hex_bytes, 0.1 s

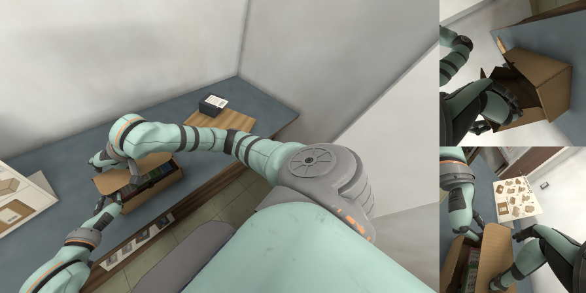R -270 395 210, -13 97 18, -99 -12 -8, 81, tips 13 -10 103, 18 87 105, 3 90 105. L -314 467 154, -62 33 72, -76 0 -65, 3, tips 13 -29 103, 18 -44 104, 4 -45 104. Base. Camera 591, 5 79 62, 100 -7 0

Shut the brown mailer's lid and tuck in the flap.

8037FD7FD80080080001680281B7FF8008008008008008008038C07A58018BD800B527FF84580E8017A380C80079D802800800800
